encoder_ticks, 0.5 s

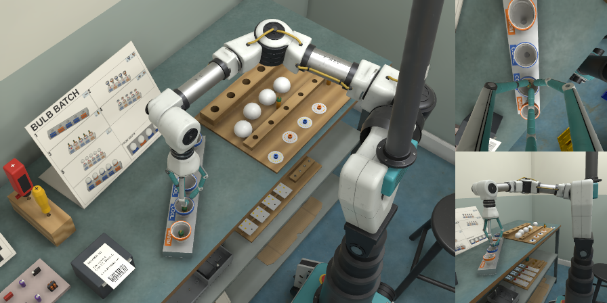R joints 104 -3 -96 77 -80 85 82, 459 206 99, 0 0 -100, -100 4 0, 13, tips 0 -13 200, 11 6 200, -11 7 200. Torso joints 292. Base. Camera -160 900 1488, 35 -50 -79, -82 -57 0
3226,2016,953,2928,1138,3019,2978,13,0,-13,200,11,6,200,-11,7,200,292,0,0,2048

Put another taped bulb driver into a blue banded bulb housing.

3246,2235,941,3136,1132,3015,3065,14,0,-13,199,11,6,199,-11,6,199,294,0,0,2048
